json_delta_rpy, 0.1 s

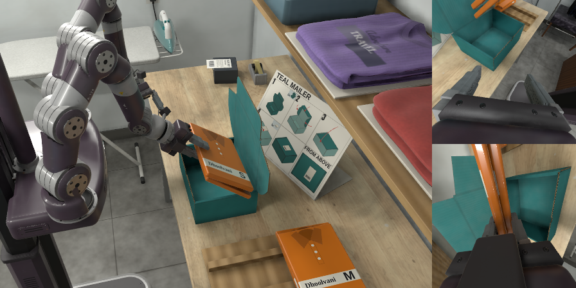R 439 -40 265, 75 -1 -66, -66 0 -75, 33. L 321 247 197, 36 -71 -61, -90 -43 -3, 94. Base. Camera 233 -1044 1186, 18 73 -66, 97 -24 0

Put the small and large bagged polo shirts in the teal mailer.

{"right": {"position": {"x": 0.0, "y": 23.7, "z": -1.9}, "rotation": {"roll": -0.2, "pitch": -0.8, "yaw": -0.4}, "grip": 0.00}}
